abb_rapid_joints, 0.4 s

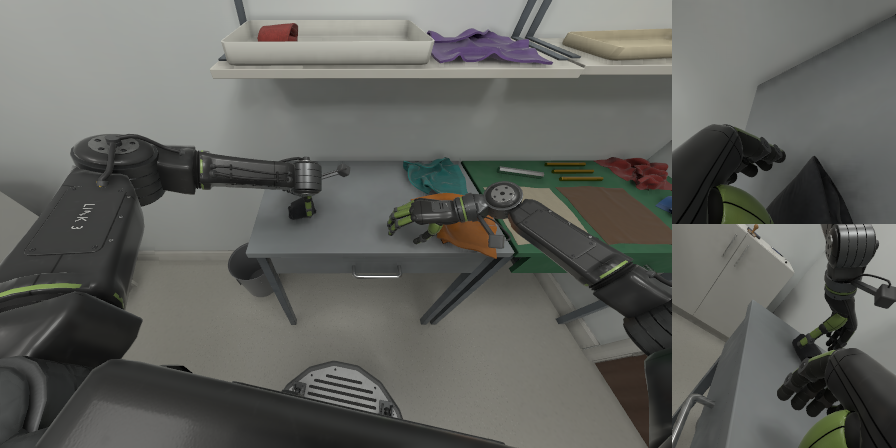R joints 60 45 -67 85 123 -59 -71, 484 -104 830, 0 37 -93, 0 93 37, 62, tips 15 8 124, 21 85 126, 4 85 125, -13 86 121, -28 88 109. L joints 91 33 -110 95 45 -81 108, 577 203 818, 9 7 -99, -82 -57 -12, 96, tips 15 10 124, 21 -102 126, 4 -103 126, -13 -104 121, -27 -99 105. Torso joints 341. Base. Head 10 50. Camera 99 13 1306, 63 11 -77, 17 -98 0
T_ROB_R: MoveAbsJ [60.1,45.1,-67.4,85.3,123.1,-58.7,-70.8], vmax, fine, tool0;
T_ROB_R: g_MoveTo 61.7;
T_ROB_R: Set_thumb [15.2,8.2,124.5];
T_ROB_R: Set_index [21.1,84.9,125.6];
T_ROB_R: Set_middle [3.6,84.9,125.2];
T_ROB_R: Set_ring [-12.7,85.5,121.3];
T_ROB_R: Set_little [-28.0,87.9,109.4];
T_ROB_L: MoveAbsJ [91.1,33.4,-109.7,95.4,45.0,-81.0,108.1], vmax, fine, tool0;
T_ROB_L: g_MoveTo 96.0;
T_ROB_L: Set_thumb [15.0,9.8,123.7];
T_ROB_L: Set_index [21.1,-101.7,125.6];
T_ROB_L: Set_middle [3.8,-103.2,125.5];
T_ROB_L: Set_ring [-12.7,-104.0,121.1];
T_ROB_L: Set_little [-26.9,-99.4,104.8];
Set_torso [341.4];
Set_base [0.0,0.0,0.0];
Set_head [10.1,49.9];

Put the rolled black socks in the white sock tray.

T_ROB_R: g_MoveTo 61.8;
T_ROB_R: Set_thumb [15.2,8.0,124.5];
T_ROB_R: Set_index [21.0,84.4,125.6];
T_ROB_R: Set_middle [3.6,84.4,125.2];
T_ROB_R: Set_ring [-12.6,85.0,121.3];
T_ROB_R: Set_little [-27.9,87.9,109.4];
T_ROB_L: MoveAbsJ [88.0,32.9,-110.0,93.7,43.0,-78.9,109.1], vmax, fine, tool0;
T_ROB_L: Set_thumb [15.1,9.5,124.1];
T_ROB_L: Set_index [21.1,-103.0,125.6];
T_ROB_L: Set_middle [3.9,-102.7,125.5];
T_ROB_L: Set_ring [-12.6,-103.1,121.6];
T_ROB_L: Set_little [-27.5,-102.2,103.3];
Set_base [0.1,0.0,0.0];
